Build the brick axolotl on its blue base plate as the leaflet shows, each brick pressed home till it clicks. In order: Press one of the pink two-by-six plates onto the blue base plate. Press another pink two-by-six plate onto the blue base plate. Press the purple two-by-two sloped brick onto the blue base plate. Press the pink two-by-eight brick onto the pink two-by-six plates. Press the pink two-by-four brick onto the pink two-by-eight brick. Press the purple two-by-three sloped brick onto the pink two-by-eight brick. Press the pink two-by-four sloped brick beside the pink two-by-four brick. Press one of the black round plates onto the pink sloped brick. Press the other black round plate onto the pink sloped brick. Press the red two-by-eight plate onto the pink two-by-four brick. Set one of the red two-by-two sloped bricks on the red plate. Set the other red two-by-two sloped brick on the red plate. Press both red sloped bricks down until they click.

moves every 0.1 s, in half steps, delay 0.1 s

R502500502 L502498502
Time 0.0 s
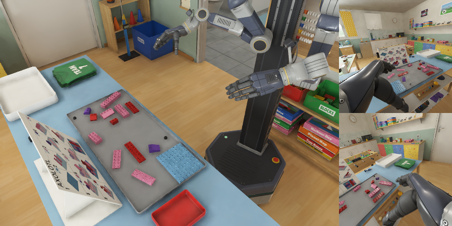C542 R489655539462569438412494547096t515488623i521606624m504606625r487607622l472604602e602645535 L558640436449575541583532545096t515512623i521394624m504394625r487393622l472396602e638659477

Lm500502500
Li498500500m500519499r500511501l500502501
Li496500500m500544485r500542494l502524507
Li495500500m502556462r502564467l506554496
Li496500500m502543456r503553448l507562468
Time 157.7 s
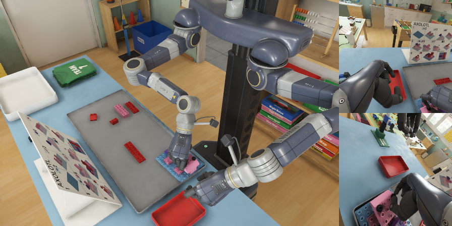C542 R506703401500600500467500406000t518534607i519554608m507544566r490542558l479541553e459649483 L512676364460573555574490566015t517474607i517433608m506456574r490460566l478461559e621622388

R500498502
hold
R500500502
hold
R500500504
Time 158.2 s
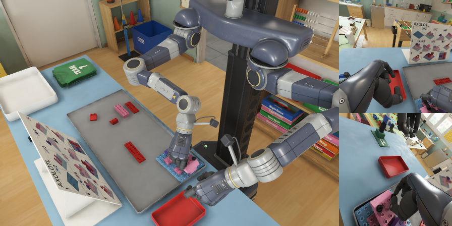C542 R506703401500600500467500406000t518534607i519554608m507544566r490542558l479541553e460649483 L512676364460573555574490566015t517474607i517433608m506456574r490460566l478461559e621622388

hold
hold
hold
hold
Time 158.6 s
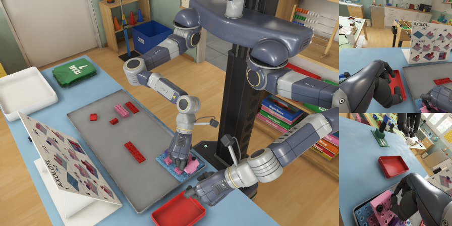C542 R506703401500600500467500406000t518534607i519554608m507544566r490542558l479541553e459649484 L512676364460573555574490566015t517474607i517433608m506456574r490460566l478461559e621622388

R500504502
R500506502
R500510504t500504498
R500510504t500505498i501496498
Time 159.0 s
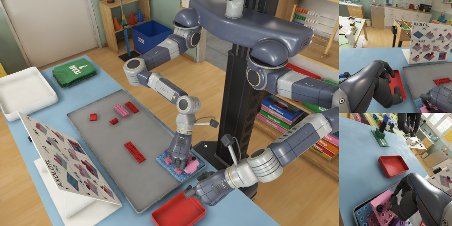C542 R506703401500600500467500405000t518534607i519554608m507544566r490542558l479541553e460650484 L512676364460573555574490566015t517474607i517433608m506456574r490460566l478461559e621622388

R500508502m500501499r500500499l500501499
Rt500506498i501494497m500501498r500501498
R500504504l500501498
R500502504t500507497i501493496m500500498r500501498e500494498
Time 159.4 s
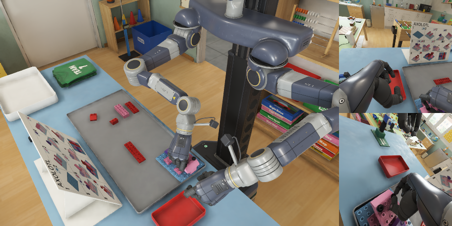C542 R506704401500600500467500406000t518534606i519554608m507545564r490543557l478542552e460650484 L512676364460573555574490566015t517474607i517433608m506456574r490460566l478461559e621622388

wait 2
R500500504t500505498i501495497
Rt500502499i500498499
Rt500499500i500501500
Rt500497500i500502500
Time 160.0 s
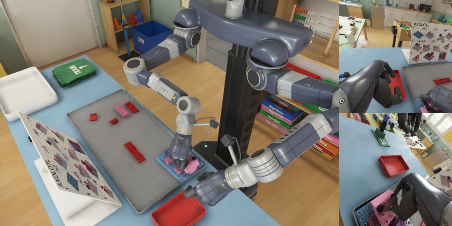C542 R506704401500600500467500406000t518534606i519554608m507545563r490543556l478542551e459649483 L512676364460573555574490566015t517474607i517433608m506456574r490460566l478461559e621622388

Rt500496501i499504500
R500498502t500495500i499505500
Rt500495500i499510500m500499505r500498504l500499504
Rt499497500i499508500m500499506r500499504l500499503
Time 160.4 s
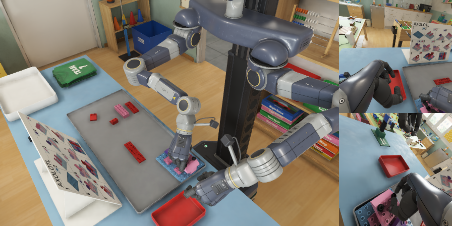C542 R506704401500600500467500406007t518530607i518559607m507545563r490543556l478542551e459649483 L512676364460573555574490566015t517474607i517433608m506456574r490460566l478461559e621622388

Rm500500507r500498507l501498506
Rm499500506l500499503
R496494504m499500505r500500503l500500503
R491488509500504500500r500500502l500500502
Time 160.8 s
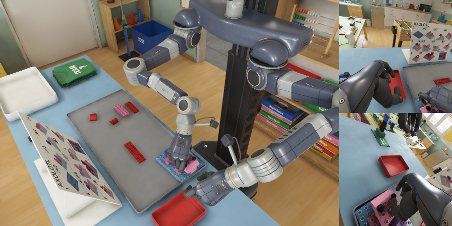C542 R506704401500600500467500406012t517528607i517566608m506544571r490541563l478540557e459649483 L512676364460573555574490566015t517474607i517433608m506456574r490460566l478461559e621622388

R474484519500510500500m500500502r500500502
R451486529500516500500
R432490541500522500500r500500502l501500501e466494544
R421494549500524500500e464496554
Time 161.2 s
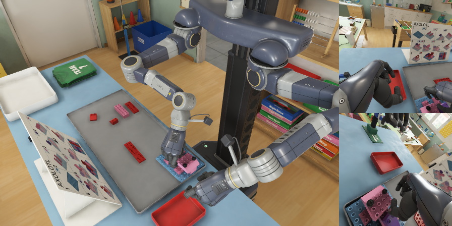C542 R498701406500600500459500409012t517528607i517566608m506544574r490541565l478540558e456648487 L512676364460573555574490566015t517474607i517433608m506456574r490460566l478461559e621622388

R415498551500526500500e466500558
R415502551500528500500r500499500l500499501e470500558
R415504551500528502500t500501500
R415504549500528502500
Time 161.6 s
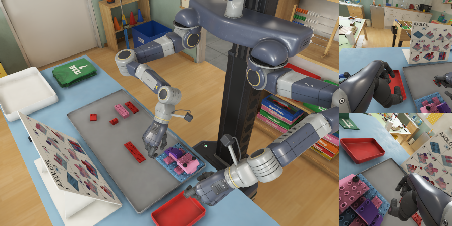C542 R479701416500600500441500419012t517528607i517566608m506544574r490540566l479539559e448648500 L512676364460573555574490566015t517474607i517433608m506456574r490460566l478461559e621622388

R417508549500528500500e480504558
R419510547500526500500e484504556
R430512542500522500500e489506547
R445516534502518500500e494506535
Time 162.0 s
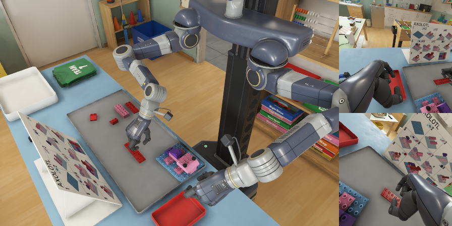C542 R459704427500600500425500434011t517529607i517566608m506544574r490540566l479539560e443649516 L512676364460573555574490566015t517474607i517433608m506456574r490460566l478461559e621622388

R462516524500512500500e497506525
R479516514500506502500
R491512509500504502500
hold
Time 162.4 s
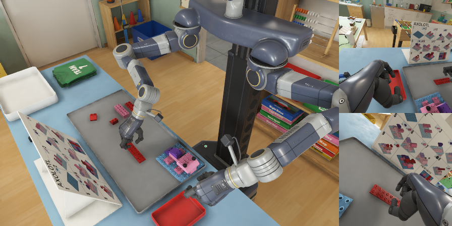C542 R454707431500600500420500439011t517529607i517566608m506544574r490540566l479539560e443651520 L512676364460573555574490566015t517474607i517433608m506456574r490460566l478461559e621622388

R500500502500500500500
R500498502
hold
R500504502
R502516502
R502526502
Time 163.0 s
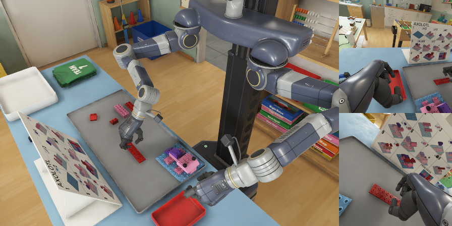C542 R454708431500600500420500439011t517529607i517566608m506544574r490540566l479539560e443651520 L512676364460573555574490566015t517474607i517433608m506456574r490460566l478461559e621622388

R500530502
R500528502
R500524502
R500518502
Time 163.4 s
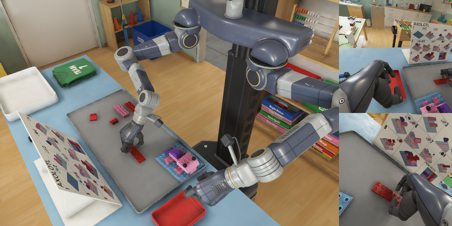C542 R454714431500600500421500439011t517529607i517566608m506544574r490540566l479539560e444655520 L512676364460573555574490566015t517474607i517433608m506456574r490460566l478461559e621622388

R500512502
hold
R500502504
hold
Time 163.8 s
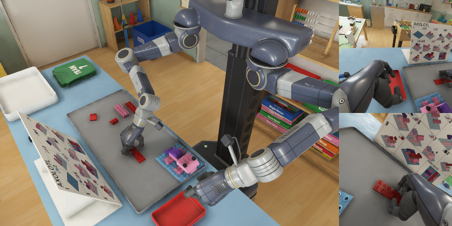C542 R453717431500600500420500439011t517529607i517566607m506544574r490540566l479539560e444657520 L512676364460573555574490566015t517474607i517433608m506456574r490460566l478461559e621622388

hold
Rt500504500i500496501
R502500502
Ri500495501
Rt501498499i501495500
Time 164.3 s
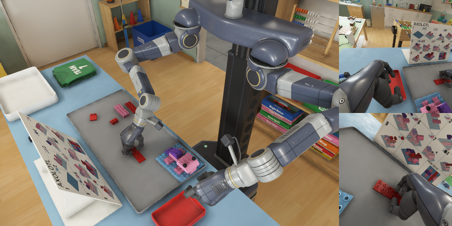C542 R454717431500600500420500439007t517531607i518563608m506544574r490540566l479539560e444657520 L512676364460573555574490566015t517474607i517433608m506456574r490460566l478461559e621622388

Rt501498499i501495500
Rt501502498i501497498l500500499
Rt501507497i501495497m500500497r500500497l501500498
Rt501511496i501492495l501500497
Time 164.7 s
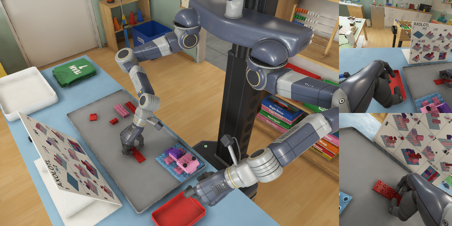C542 R453717431500600500420500439008t517529606i518562608m506544574r490540566l479539559e444657520 L512676364460573555574490566015t517474607i517433608m506456574r490460566l478461559e621622388

Rt501509496m500500497r500500497
Rt501510496i502490495m500500497r500500497l501500497
Rm500500497r500500497
Rm500500497r500500497l501500497
hold
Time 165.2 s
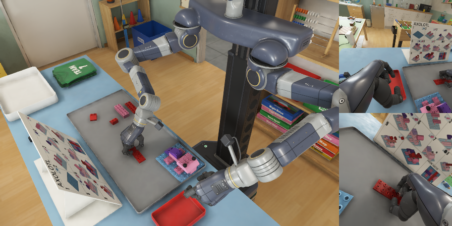C542 R454717431500600500420500439007t517531606i518562608m506544569r490540561l480539556e444657520 L512676364460573555574490566015t517474607i517433608m506456574r490460566l478461559e621622388

R500500502t501509496m500500497r500500497l500500498
R502492502e498488496
R504480500500498500500
R512466497500490500500m500500497r499501499l500501499
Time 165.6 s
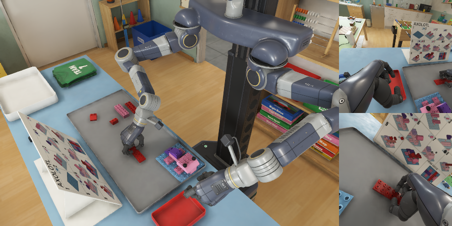C542 R454715431500600500421500439007t517531607i519562608m506544565r491539558l479539553e444655520 L512676364460573555574490566015t517474607i517433608m506456574r490460566l478461559e621622388

R521458494500480500500t501506497i501493497
R531460491500472500500t500504498i500495498m500501498
R537466488500466500500r500502499l500501499
R539474486498466500500e496480496
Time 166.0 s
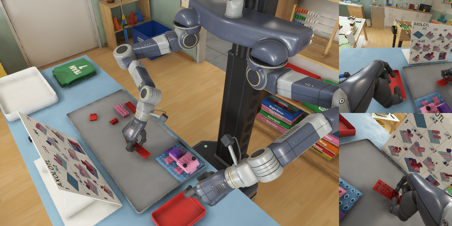C542 R459708429500600501432500427007t517531607i518562608m506544563r490540558l479540552e443651520 L512676364460573555574490566015t517474607i517433608m506456574r490460566l478461559e621622388

R539478486498466500500t501504498e496480496
R541482488500464500500e498486496
R541482486500464500500e499488492
R539486486500466498500e499490492
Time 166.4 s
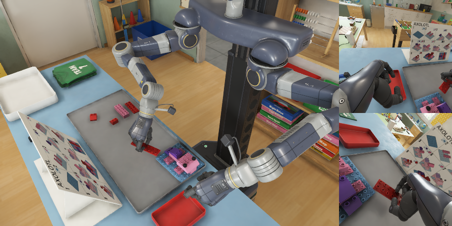C542 R468703425499600500454500411008t517531607i518562608m506545563r490542557l478541551e442647519 L512676364460573555574490566015t517474607i517433608m506456574r490460566l478461559e621622388

R539488488500466498500e499492494
R539488488500466500500i501494497r500501499l500501500e499490492
R539490488498466500500e501488488
R539492486498466498500t500505498e502492486
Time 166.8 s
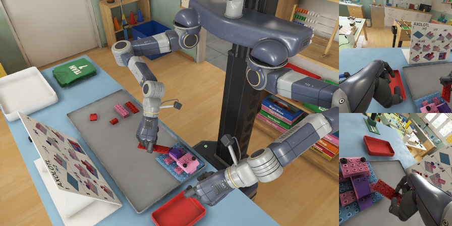C542 R478701421500600500482500402008t517531607i518562608m506545563r490542556l478541551e442644516 L512676364460573555574490566015t517474607i517433608m506456574r490460566l478461559e621622388

R539492486500466500500
R539492488500466500500
R539492488500466498500i501493497
R539492488500466498500
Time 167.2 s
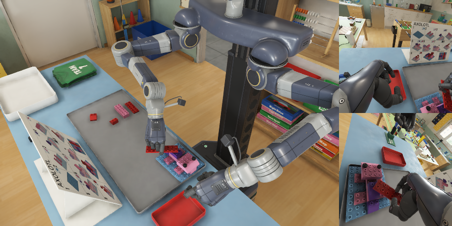C542 R486699418500600500508500400008t517531607i518562608m506545563r490543556l478542551e443643511 L512676364460573555574490566015t517474607i517433608m506456574r490460566l478461559e621622388

R539494488498466500500
R539496488498466500500t500506497
R539496488500464500500e509502473
R539496486500464500500e513500466
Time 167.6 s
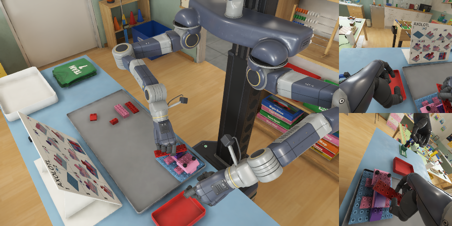C542 R495698415500600500535500406008t517530607i518562608m506545563r490543556l478542551e445644506 L512676364460573555574490566015t517474607i517433608m506456574r490460566l478461559e621622388

R539498486500466500500t501507497i502493496
R539500488500468500500i502492496
R535500490500470498500t501507496
R529500493498474498500t501508496
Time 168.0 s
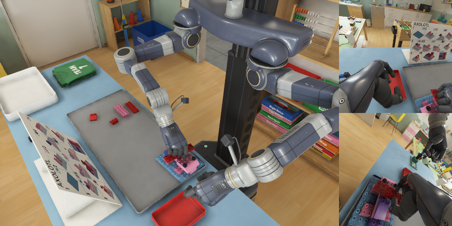C542 R503698411500600500554500416008t517530607i519562608m506545563r490543556l478542551e448645500 L512676364460573555574490566015t517474607i517433608m506456574r490460566l478461559e621622388

R524504495498480500500t501506497i501493496
R516504496500486500500t500504498i500495497
R510504499500492500500
R504502500500496500500
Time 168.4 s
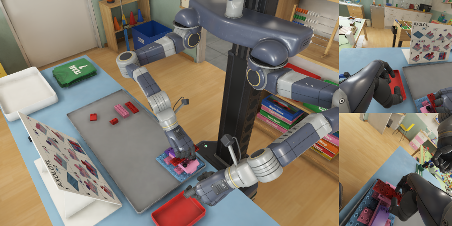C542 R507699410500600500566500425008t517530607i518562608m506545563r490543556l478542551e451648496 L512676364460573555574490566015t517474607i517433608m506456574r490460566l478461559e621622388

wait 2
R500500504
hold
R500502504502500502500
R498504504506500503500
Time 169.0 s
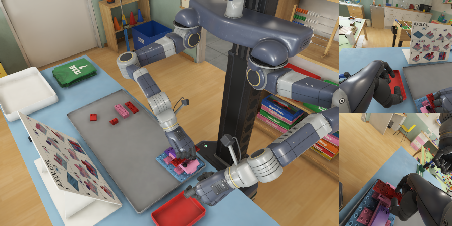C542 R507700410500600501566501425008t517530607i518562608m506545563r490543556l478542551e451648495 L512676364460573555574490566015t517474607i517433608m506456574r490460566l478461559e621622388

R498510502e503492492
R500514502
R500510502
R502504502
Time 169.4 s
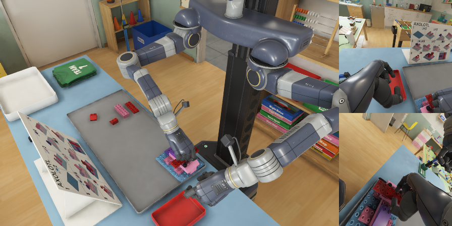C542 R507702410499600503566503425008t517530607i518562608m506545563r490543556l478542551e451648494 L512676364460573555574490566015t517474607i517433608m506456574r490460566l478461559e621622388

R502502502
R500502502i501494497
R500502502t500505497
R500502502
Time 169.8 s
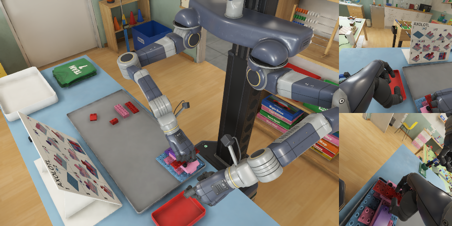C542 R507703410499600503566503425008t517530607i518562608m506545563r490543556l478542551e452648494 L512676364460573555574490566015t517474607i517433608m506456574r490460566l478461559e621622388

hold
Rt500506497i501493497
Rt501507497i502492496
Rt501508496i502491496
R500502502t501509496i502490495
R500506504
R500512504
R500516504
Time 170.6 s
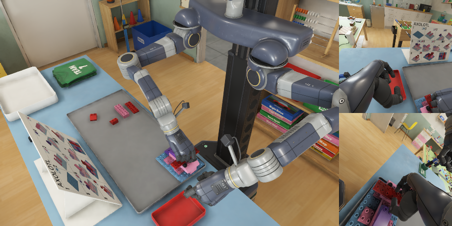C542 R507703410499600503566503425008t517530607i518562608m506545563r490543556l478542551e452648494 L512676364460573555574490566015t517474607i517433608m506456574r490460566l478461559e621622388

R500520504
R500524504
R500530504
R500534504
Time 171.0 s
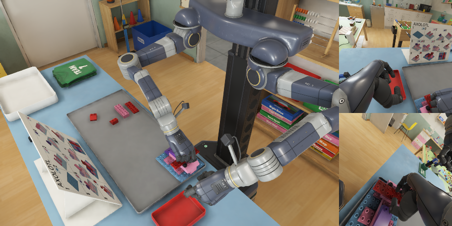C542 R507704410499600502566502425008t517530606i518562607m506545563r490543556l478542551e452650494 L512676364460573555574490566015t517474607i517433608m506456574r490460566l478461559e621622388

R500532504
R500532504
hold
R500524504
R500516504
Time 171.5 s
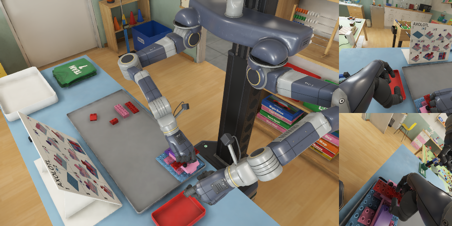C542 R507704410500600502566501425008t517530606i518562606m506545563r490543556l478542551e452650494 L512676364460573555574490566015t517474607i517433608m506456574r490460566l478461559e621622388

R500508504
R500500504
R500500504
hold
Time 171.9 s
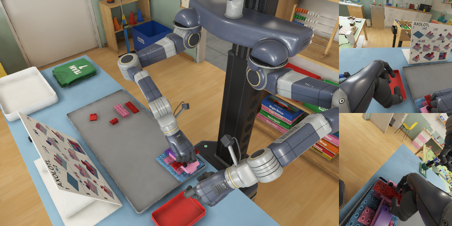C542 R507704410499600503567503425008t517530607i518561607m506545563r490543556l478542551e452650494 L512676364460573555574490567015t517474607i517433608m506456574r490460566l478461559e621622388

hold
Rt501510495
Rt501508496i501493497
R500500504t500503499i500497499
Rt500499500i500501500
R500498504t500497500i500502500
Rt500496500i500504500
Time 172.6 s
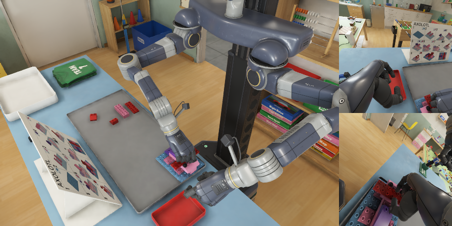C542 R507704410499600503566503425009t517529607i518562608m506545563r490543556l478542551e452649494 L512676364460573555574490566015t517474607i517433608m506456574r490460566l478461559e621622388

Rt500496500i500504500
R500498502i499504500m500499503r500499502l500499501
R500488502m500499506r500500503
R500476502t500500499r500499504l501498505e498480496
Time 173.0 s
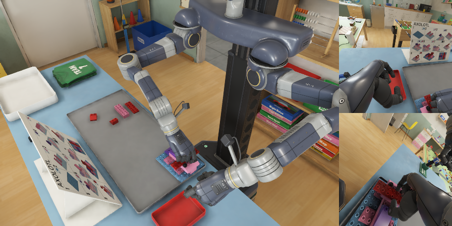C542 R507704410499600503566503425015t517526607i517567608m506544564r490542557l478541552e452649494 L512676364460573555574490566015t517474607i517433608m506456574r490460566l478461559e621622388

R500462502m500500506r500499507l500500504
R500454502m500500506l500499503
R500460504r500499505l500500502
R500472504
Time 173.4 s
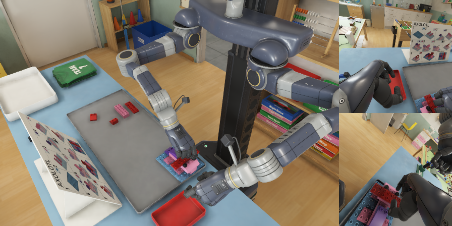C542 R507695410499600503566503425015t517526606i517568608m506543572r490541564l478540556e451645494 L512676364460573555574490566015t517474607i517433608m506456574r490460566l478461559e621622388

R500484502m500500501l501500502
hold
Rl500500502
hold
Rl500500501
Rt500498505i499504506
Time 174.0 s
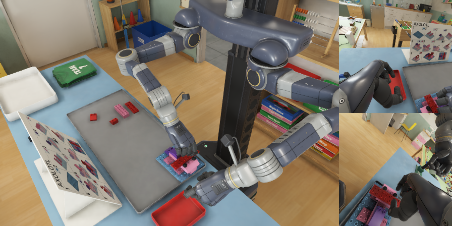C542 R507693410499600503566503425015t517526606i517568608m506543574r490540566l478540559e451643494 L512676364460573555574490566015t517474607i517433608m506456574r490460566l478461559e621622388

Rt501488514i498515515
Rt501475518i498529517
Rt500469513i499532509
Rt500474504
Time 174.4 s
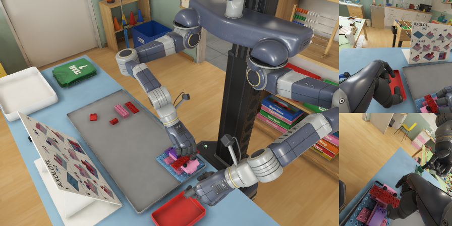C542 R507693410499600503566503425052t518503625i515596626m506543574r490540566l478540559e451643494 L512676364460573555574490566015t517474607i517433608m506456574r490460566l478461559e621622388

Rt498486499i501509498
Rt497493498
hold
hold
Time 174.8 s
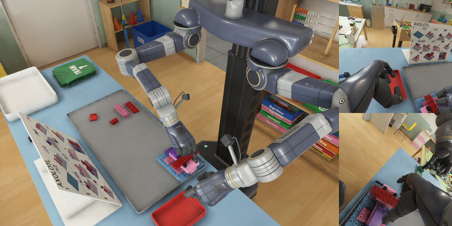C542 R507693410499600503566503425070t516489623i515605624m506543574r490540566l478540559e451643494 L512676364460573555574490566015t517474607i517433608m506456574r490460566l478461559e621622388

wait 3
R500498504t500503501i500498501
R495492507500504500500t500514502i499485502
R485486514500508500500i499482502
R471486527498516500500t500512500
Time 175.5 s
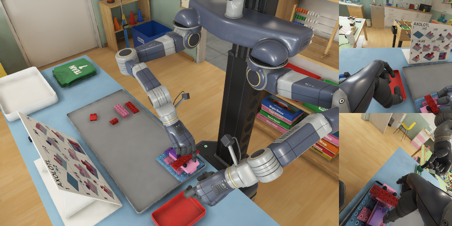C542 R506691411499600503564503423055t515498625i515592626m506543574r490540566l478540559e450642495 L512676364460573555574490566015t517474607i517433608m506456574r490460566l478461559e621622388

R456490541498524500500t500509499i500491499e473484551
R443494550498530502500t500509500i500490500e469480568
R437496555500534502500t500513500i500489500e470486578
R438498557500534500500t500503500i500499500e478490575
